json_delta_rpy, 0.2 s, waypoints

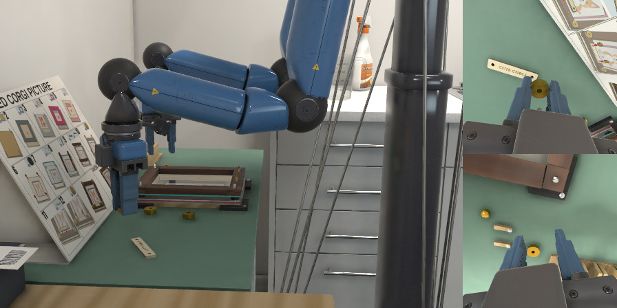R 458 -157 70, -1 0 -100, 93 37 0, 42. L 441 296 70, 0 1 -100, 62 -78 -1, 25. Base. Camera 177 1348 418, 7 -97 -23, -100 -7 0

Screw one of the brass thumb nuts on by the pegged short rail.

{"right": {"position": {"x": -1.9, "y": -54.8, "z": -22.4}, "rotation": {"roll": -0.2, "pitch": 0.2, "yaw": 7.6}}, "left": {"position": {"x": 5.3, "y": -53.0, "z": 11.0}, "rotation": {"roll": -0.3, "pitch": 0.0, "yaw": 18.0}, "grip": 0.14}, "base": {"forward": -0.4, "left": 0.0, "turn_left": 0.0}}
